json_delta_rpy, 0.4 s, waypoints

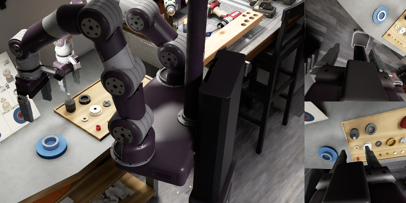R 511 -209 161, -2 1 -100, -33 -94 0, 59. L 371 183 399, 0 0 -100, 0 -100 0, 94. Base. Camera -344 1052 1309, 28 -71 -64, -93 -36 -1

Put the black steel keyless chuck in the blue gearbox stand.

{"right": {"position": {"x": 17.5, "y": -8.7, "z": -12.8}, "rotation": {"roll": -0.2, "pitch": -0.7, "yaw": 0.0}}, "left": {"position": {"x": -0.6, "y": 0.1, "z": 0.1}}}
